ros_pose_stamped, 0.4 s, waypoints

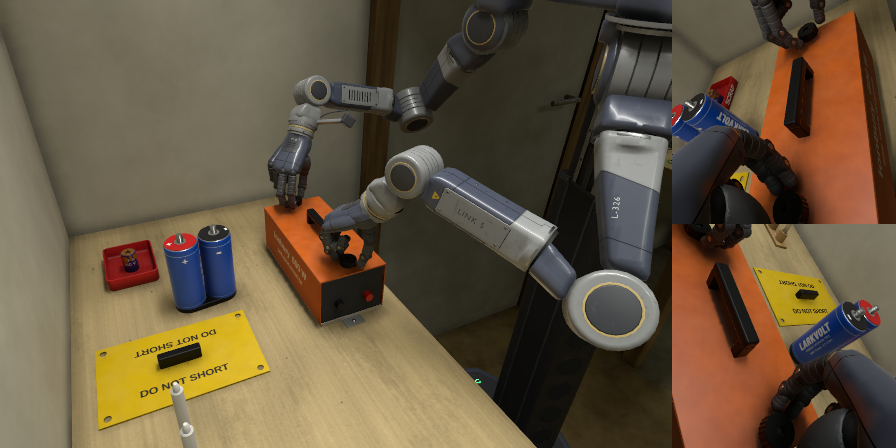R 497 -186 129, 0 -2 -100, 55 84 -1, 36, tips 15 21 124, 24 72 126, 6 72 126, -10 41 63, -22 40 56. L 420 57 130, 0 0 -100, -73 69 0, 35, tips 15 -22 124, 24 -71 125, 7 -72 125, -10 -40 64, -22 -40 58. Base. Camera 566 731 611, -15 -84 -51, -99 16 3
right_pose: {position: {x: 0.4974, y: -0.1864, z: 0.1287}, orientation: {x: 0.284, y: 0.959, z: -0.008, w: 0.003}}
right_gripper: {position: 0.0358}
right_thumb: {thumb_x: 0.0147, thumb_y: 0.0212, thumb_z: 0.1245}
right_index: {index_x: 0.0235, index_y: 0.0717, index_z: 0.1256}
right_middle: {middle_x: 0.0063, middle_y: 0.0724, middle_z: 0.1256}
right_ring: {ring_x: -0.0101, ring_y: 0.0409, ring_z: 0.0635}
right_little: {little_x: -0.0221, little_y: 0.0400, little_z: 0.0564}
left_pose: {position: {x: 0.4199, y: 0.0565, z: 0.1299}, orientation: {x: 0.397, y: -0.918, z: 0.001, w: 0.002}}
left_gripper: {position: 0.0351}
left_thumb: {thumb_x: 0.0155, thumb_y: -0.0217, thumb_z: 0.1241}
left_index: {index_x: 0.0238, index_y: -0.0712, index_z: 0.1251}
left_middle: {middle_x: 0.0067, middle_y: -0.0722, middle_z: 0.1253}
left_ring: {ring_x: -0.0100, ring_y: -0.0401, ring_z: 0.0639}
left_little: {little_x: -0.0220, little_y: -0.0396, little_z: 0.0577}
base: {forward: 0.0000, left: 0.0000, turn_left: 0.000}

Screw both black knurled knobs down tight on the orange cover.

right_pose: {position: {x: 0.4975, y: -0.1863, z: 0.1289}, orientation: {x: -0.135, y: 0.991, z: -0.002, w: 0.001}}
right_gripper: {position: 0.0357}
right_thumb: {thumb_x: 0.0143, thumb_y: 0.0212, thumb_z: 0.1242}
right_index: {index_x: 0.0235, index_y: 0.0716, index_z: 0.1256}
right_middle: {middle_x: 0.0063, middle_y: 0.0721, middle_z: 0.1254}
right_ring: {ring_x: -0.0101, ring_y: 0.0406, ring_z: 0.0652}
right_little: {little_x: -0.0218, little_y: 0.0395, little_z: 0.0582}
left_pose: {position: {x: 0.4203, y: 0.0568, z: 0.1290}, orientation: {x: 0.740, y: -0.673, z: -0.001, w: 0.001}}
left_gripper: {position: 0.0349}
left_thumb: {thumb_x: 0.0155, thumb_y: -0.0219, thumb_z: 0.1241}
left_index: {index_x: 0.0238, index_y: -0.0709, index_z: 0.1250}
left_middle: {middle_x: 0.0067, middle_y: -0.0717, middle_z: 0.1253}
left_ring: {ring_x: -0.0100, ring_y: -0.0402, ring_z: 0.0658}
left_little: {little_x: -0.0209, little_y: -0.0393, little_z: 0.0588}
base: {forward: -0.0001, left: 0.0000, turn_left: 0.000}
